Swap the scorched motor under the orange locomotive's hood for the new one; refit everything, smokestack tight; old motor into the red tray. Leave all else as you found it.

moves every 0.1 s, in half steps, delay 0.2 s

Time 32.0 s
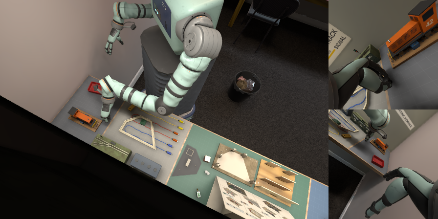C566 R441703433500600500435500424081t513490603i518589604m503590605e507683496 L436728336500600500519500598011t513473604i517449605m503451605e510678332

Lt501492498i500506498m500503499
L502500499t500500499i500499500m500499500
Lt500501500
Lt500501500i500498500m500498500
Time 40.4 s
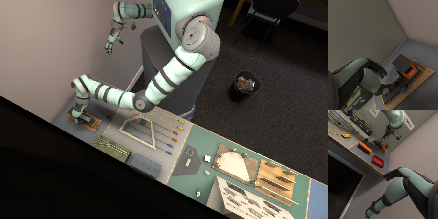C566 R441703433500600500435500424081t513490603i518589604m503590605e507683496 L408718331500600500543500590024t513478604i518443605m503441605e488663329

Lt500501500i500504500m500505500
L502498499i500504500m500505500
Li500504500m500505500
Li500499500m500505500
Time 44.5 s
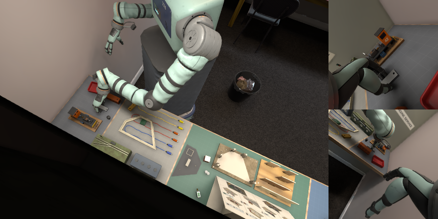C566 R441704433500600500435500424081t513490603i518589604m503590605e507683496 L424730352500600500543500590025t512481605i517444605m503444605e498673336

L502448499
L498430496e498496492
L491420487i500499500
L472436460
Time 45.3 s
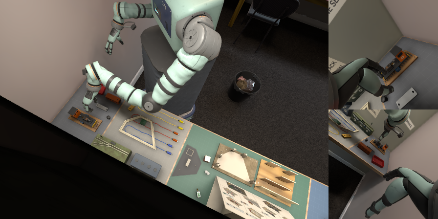C566 R441703433500600500435500424081t513490603i518589604m503590605e507683496 L416710341500600500543500590033t512483605i518438605m503439605e493667329

L483546475t500497500i500503500m501503500
L496550493t501495499m501502499
L502540499t501486497i500508498m500505499
L503526501t500496500i500504500m500504500
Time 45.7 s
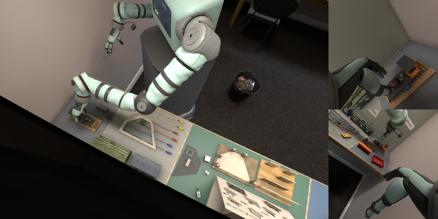C566 R441703433500600500435500424081t513490603i518589604m503590605e507683496 L409717331500600500543500590029t513481605i517440605m504440605e490663328

L503516501t500498501i500504501m500504501
L503508501t500505501i500502501m500504500
Lt500501500i500501500m500501500
Lt501487496i500509497m500505498
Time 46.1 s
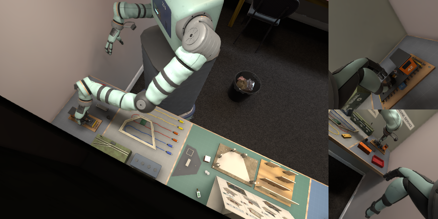C566 R441703433500600500435500424081t513490603i518589604m503590605e507683496 L409722331500600500543500590019t513476604i517445606m504444605e489663329

L502496499t502480494i500512496m500506498
Lt500502501i500502501m500504501
Lt500496499i500503499m500501500
Lt501483494i499511496m500505498
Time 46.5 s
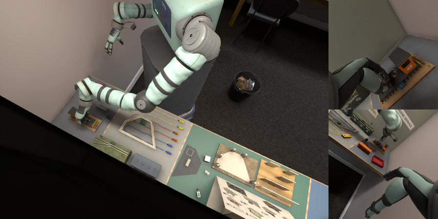C566 R441703433500600500435500424081t513490603i518589604m503590605e507683496 L409722331500600500543500590013t513474604i518448605m503448605e489663329

Lt503471487i499518492m500508496
Lt503471487i499517492m500508496
Lt504471487i499519492m501510496
hold
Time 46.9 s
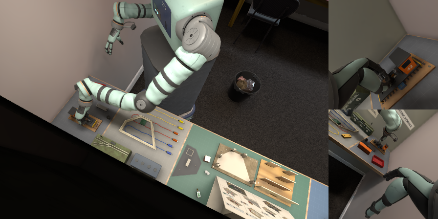C566 R441703433500600500435500424081t513490603i518589604m503590605e507683496 L409722331500600500543500590012t513473604i518449605m503448605e489663329

hold
Li501519491
hold
hold
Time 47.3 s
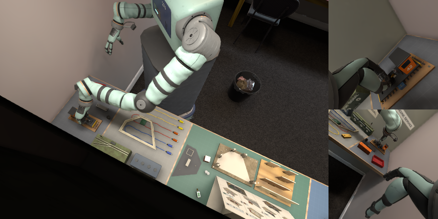C566 R441703433500600500435500424081t513490603i518589604m503590605e507683496 L409722331500600500543500590011t513473604i515449605m504449605e489663329

L502494499
L502490499
L503486501
L503482501
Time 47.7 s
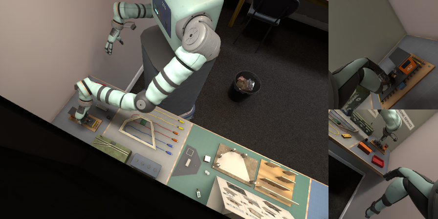C566 R441704433500600500435500424081t513490603i518589604m503590605e507683496 L409722331500600500543500590011t513473604i515450605m504449605e490663329

L503476501
L502468499t503471486m500508496
L500456500500502500500
L502450504e498490487
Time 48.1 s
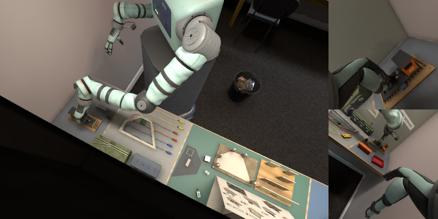C566 R441703433500600500435500424081t513490603i518589604m503590605e507683496 L409718331500600500543500590011t513473604i515449605m504450605e490663328

L504454518500510500500
L507462537500522500500
L508480563500536500500
L510496584500550500500
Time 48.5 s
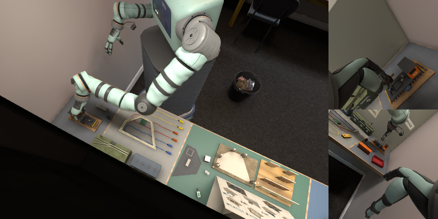C566 R441703433500600500435500424081t513490603i518589604m503590605e507683496 L409707335500600500551500586011t513473604i515449605m504449605e491662325

L513506598500558500500e503500496
L513508603500560500500t502471486e498496496
L514508605502562499500e494496501
L514508605502562499500e489494505
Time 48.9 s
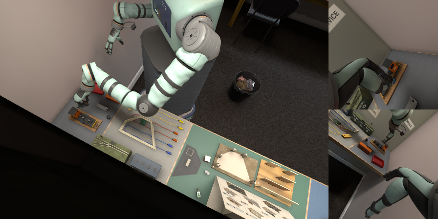C566 R441703433500600500435500424081t513490603i518589604m503590605e507683496 L412708353500600499578500562011t513473604i515449605m504449605e492663325

L512514597503560501500e487492506
L511522581503558501500e487490504
L508534556500552500500
L503544530500544500500
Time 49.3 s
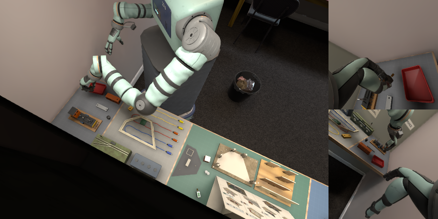C566 R441703433500600500435500424081t513490603i518589604m503590605e507683496 L414712377500600500599500516011t513473604i515449605m504449605e489661326

L503538512503532501500
L503524501503518501500
L502510499500508500500
hold
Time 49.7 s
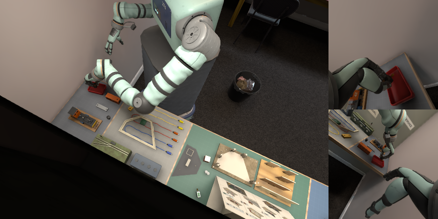C566 R441704433500600500435500424081t513490603i518589604m503590605e507683496 L415720381500600500600500492011t513473604i515449605m504449605e489661326

Lt501471486i502520491
hold
L502500499t501473487i502519492m500508496
L502508499t502476489i502517493
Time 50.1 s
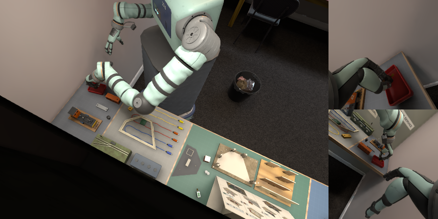C566 R441703433500600500435500424081t513490603i518589604m503590605e507683496 L415721381500600500599500490011t511472604i514449605m504449605e489660326

L502516499t502478491i503516494m500507497
L501522502t502479491i503515494m500506497
L500524500t502480492i501513495
L503520501t502481493i499510496m500507497
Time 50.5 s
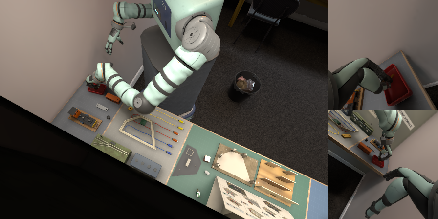C566 R441703433500600500435500424081t513490603i518589604m503590605e507683496 L415725381500600500600500490012t511473604i518450605m503448605e489662327

L503514501t503482493
hold
Lt503483494
Li499510497
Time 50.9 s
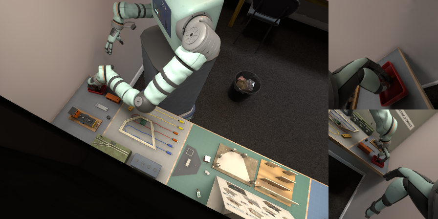C566 R441703433500600500435500424081t513490603i518589604m503590605e507683496 L415729381500600500599500490012t510473604i518449605m503447605e489663329

Lt504483494
Lm500507498
L502498499t503487496i500507497m500505498
Lt500495499i500503499m500502499
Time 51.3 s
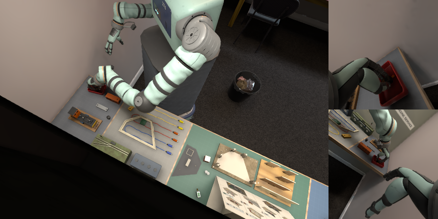C566 R441703433500600500435500424081t513490603i518589604m503590605e507683496 L415729381500600500599500490012t511473604i518449605m503448605e489663329

L502496499t499500500i500499500m500499500
Lt499501500m500498500
Lt499501500i500498500m500498500
Lt500502500i500498500m500497500
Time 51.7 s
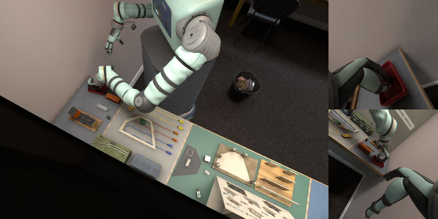C566 R441703433500600500435500424081t513490603i518589604m503590605e507683496 L415729381500600500599500490015t511475604i518448605m503447605e489663329

L503496501t500503500i500497500m500497500
L503488501m500498500
L502478499t501502500i500497500
L502462499t502501500
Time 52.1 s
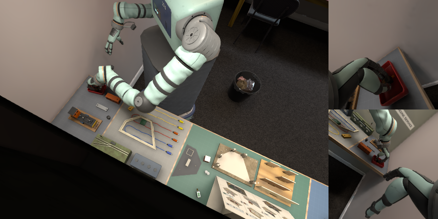C566 R441703433500600500435500424081t513490603i518589604m503590605e507683496 L415728381500600500599500490020t510477604i518445605m503443605e489663328

L504448498e493478477
L517438485
L535438467497498499500t501503500i500497500m501497500
L558460445495494498500t501506500i499494500m501494500
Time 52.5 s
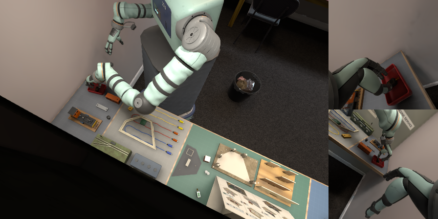C566 R441704433500600500435500424081t513490603i518589604m503590605e507683496 L416718379500600500600500490023t512478604i518443605m503443605e489659323

L573484431494494496500
L579494425494494496500t500504500m500496500
L579498425492494497500e567482441
L579498425492492497500
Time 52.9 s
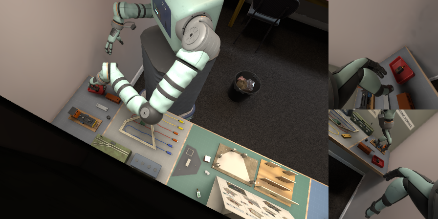C566 R441703433500600500435500424081t513490603i518589604m503590605e507683496 L431712365501600495600499494034t513484604i517437605m504437605e502657310

L579498425491492495500
L579498425491494495500
L579498425494494496500
L578496424494492496500e575454459
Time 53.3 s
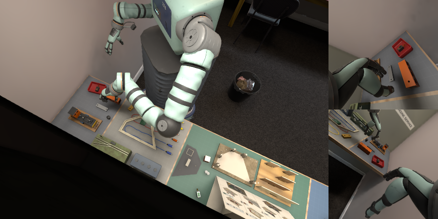C566 R441703433500600500435500424081t513490603i518589604m503590605e507683496 L448712348503599489600497500035t513485604i517437605m504436605e518652298

L577496425491492495500e572448465
L577496426492494497500e574448473
L577496426492494497500e575442476
L578496428492492497500e570440484
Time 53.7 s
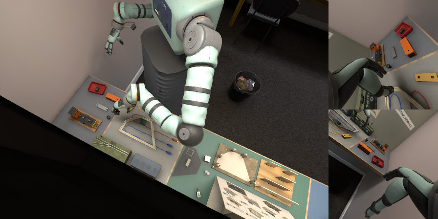C566 R441703432500600500435500424081t513490603i518589604m503590605e507683496 L465712331506599485600495505035t513485604i517437605m504436605e536641290

L577496429492492497500
L576496427492494497500
L577494426492494497500
L577496426492494497500
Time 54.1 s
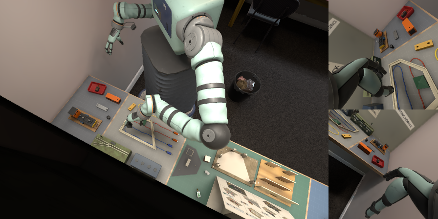C566 R441703432500600500435500424081t513490603i518589604m503590605e507683496 L480711316508598480599494510035t513485604i517437605m504436605e551627287

L576496427492492497500
L576496427492492497500
L576494427491494495500
L578494428493494495500
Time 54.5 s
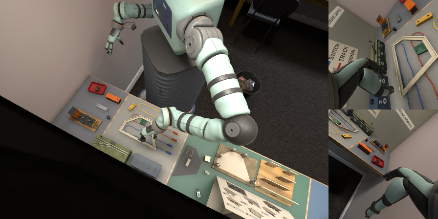C566 R441703432500600500435500424081t513490603i518589604m503590605e507683496 L497711299511596475599493516035t513485604i517437605m504436605e561612289

L577496429492492497500
L576496427492492497500
L576494427492494497500
L576494427492494497500
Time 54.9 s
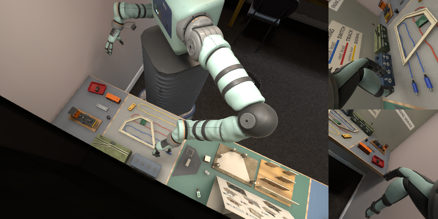C566 R441703432500600500435500424081t513490603i518589604m503590605e507683496 L514711283514594470597492521035t513485604i517437605m504436605e565601291

L576496427492492497500
L576494427492492497500
L575494430492494497500
L571500432492494497500
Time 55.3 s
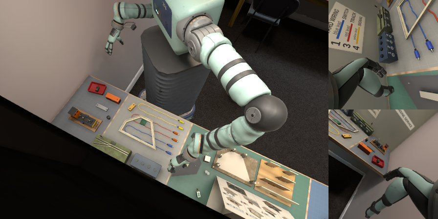C566 R441703432500600500435500424081t513490603i518589604m503590605e507683496 L533710264518592466596491527035t513485604i517437605m504436605e566597292

L564510440492492497500
L545526460492494497500
L525538479493496499500
L511536490495496498500e505542496
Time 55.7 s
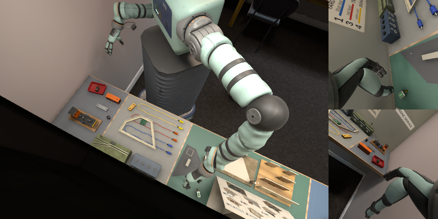C566 R441703432500600500435500424081t513490603i518589604m503590605e506683496 L547713250522590462594491532035t513485604i517437605m504436605e568601292

L502526499e497532495
L497512504
hold
hold
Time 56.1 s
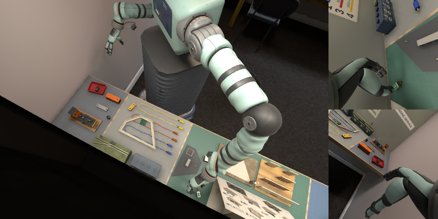C566 R441703432500600500435500424081t513490603i518589604m503590605e507683496 L548720249523589461594491534035t513485604i517437605m504436605e568608291

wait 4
L498496501
hold
hold
hold
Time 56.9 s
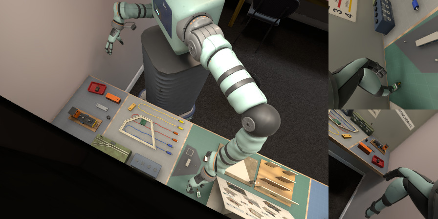C566 R441703432500600500435500424081t513490603i518589604m503590605e507683496 L548720249523589460594491534035t513485604i517437605m504436605e568608291

L503504496
L507512488
L511522481500502500500
L514526478500504500500t500497500i500503500m500503500
L513526480i500502500m500501500
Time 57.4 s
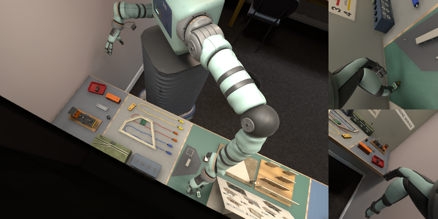C566 R441703432500600500435500424081t513490603i518589604m503590605e507683496 L549723246523589460594491533035t513485604i517437605m504436605e569612291

L509524487t500493499i500504499m500502499
L505518491t500496500i500504500m500504500
L502510495t500497500i500504500
Lt500498501i500503501m500504501
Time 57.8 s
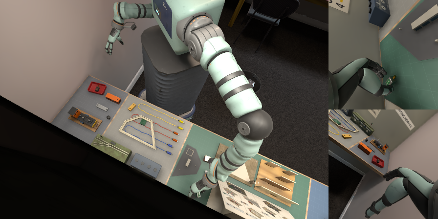C566 R441703432500600500435500424081t513490603i518589604m503590605e507683496 L551729243522589460594491532027t513479604i517441605m504439605e569619292

Lt500497500i500504500m500505500
Lt500496500i500505500m500505500
Lt500496500i501506500m500505500
Lt500496500i501505500m500505500
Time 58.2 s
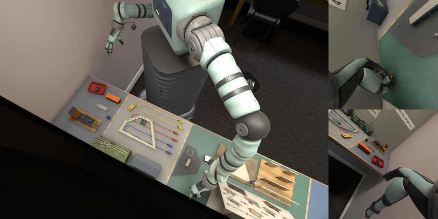C566 R441703432500600500435500424081t513490603i518589604m503590605e507683496 L551730242522589460594491532020t513477604i517445605m504444605e569620292

Lt500501500i500506500m500505500
Lt500497499i500503499m500501499
Lt500491498i499505498m500501499
Lt501484495i499506497m500502498
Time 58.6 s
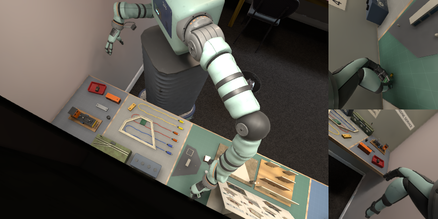C566 R441703432500600500435500424081t513490603i518589604m503590605e507683496 L551730242522589460594491532015t513477605i518450606m504449606e569620292

L495492504498496501500i499507497m500503498
L489488510498488501500i500509497m500505498
L477488520500480500500t501488496
L467492532500472500500
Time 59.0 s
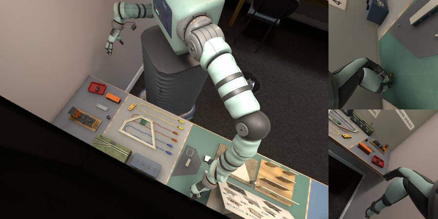C566 R441703432500600500435500424081t513490603i518589604m503590605e507683496 L550729243523589460593492536013t513473604i517449605m503447605e569619292

L468496534500472500500
L474498528500478500500
L481502520500486500500
L490506512
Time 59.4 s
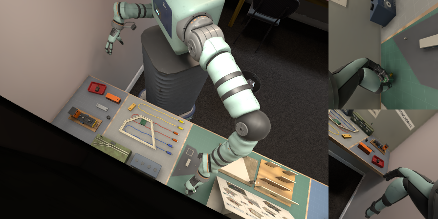C566 R441703433500600500435500424081t513490603i518589604m503590605e507683496 L544728249530589466584492553013t513474604i518449605m503448605e567617291

hold
L499498503
hold
hold
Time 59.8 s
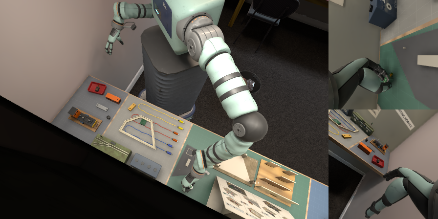C566 R441703432500600500435500424081t513490603i518589604m503590605e507683496 L543730251531589466583492555013t513474604i518449605m503448605e566618290

hold
Le511508504
Le522512509
Le526510512
Le529512515
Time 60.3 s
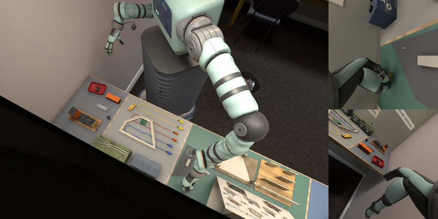C566 R441704432500600500435500424081t513490603i518589604m503590605e506684496 L543730251531589466583491555013t513474604i518449605m503448605e568619291

Le527516514
Lt501493498i499505498m500503499e521510512
Lt501500500i500501500m500501500
L499494503t500501500i500499500m500499500
